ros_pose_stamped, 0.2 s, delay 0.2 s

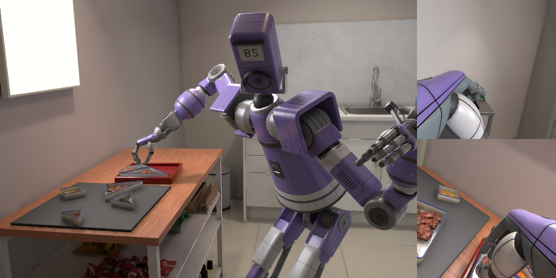R 307 -583 100, 22 0 -98, 83 -53 18, 16, tips 15 31 124, 21 62 125, 4 62 125, -13 62 121. L 235 517 323, 78 -32 -54, -57 -71 -41, 96, tips 15 12 123, 21 -106 124, 4 -106 125, -13 -107 122. Base. Camera 991 1087 550, -52 -83 -20, -85 53 -3
right_pose: {position: {x: 0.3074, y: -0.5828, z: 0.1000}, orientation: {x: 0.870, y: 0.481, z: 0.095, w: 0.054}}
right_gripper: {position: 0.0159}
right_thumb: {thumb_x: 0.0151, thumb_y: 0.0313, thumb_z: 0.1239}
right_index: {index_x: 0.0206, index_y: 0.0625, index_z: 0.1249}
right_middle: {middle_x: 0.0036, middle_y: 0.0619, middle_z: 0.1250}
right_ring: {ring_x: -0.0127, ring_y: 0.0622, ring_z: 0.1212}
left_pose: {position: {x: 0.2351, y: 0.5170, z: 0.3226}, orientation: {x: -0.793, y: 0.377, z: -0.478, w: 0.028}}
left_gripper: {position: 0.0960}
left_thumb: {thumb_x: 0.0150, thumb_y: 0.0120, thumb_z: 0.1231}
left_index: {index_x: 0.0211, index_y: -0.1056, index_z: 0.1242}
left_middle: {middle_x: 0.0040, middle_y: -0.1062, middle_z: 0.1253}
left_ring: {ring_x: -0.0126, ring_y: -0.1069, ring_z: 0.1215}
base: {forward: 0.0000, left: 0.0000, turn_left: 0.000}

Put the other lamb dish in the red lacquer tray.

right_pose: {position: {x: 0.3376, y: -0.5718, z: 0.0998}, orientation: {x: 0.934, y: 0.348, z: 0.084, w: 0.018}}
right_gripper: {position: 0.0158}
right_thumb: {thumb_x: 0.0152, thumb_y: 0.0313, thumb_z: 0.1240}
right_index: {index_x: 0.0213, index_y: 0.0631, index_z: 0.1249}
right_middle: {middle_x: 0.0037, middle_y: 0.0612, middle_z: 0.1250}
right_ring: {ring_x: -0.0127, ring_y: 0.0624, ring_z: 0.1212}
base: {forward: 0.0000, left: 0.0001, turn_left: 0.000}
